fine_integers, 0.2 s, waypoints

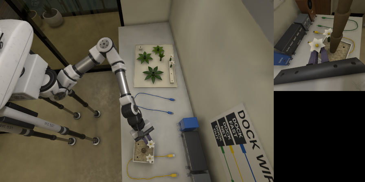R 737 -295 147, 41 -66 -63, -85 -53 -1, 11. Base. Camera 704 -344 906, -3 43 -90, 100 -4 -5
73654,-29526,14684,21990,-12259,10473,1060,0,0,0

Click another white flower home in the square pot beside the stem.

73562,-29563,14184,22022,-12123,10504,0,-46,-9,0
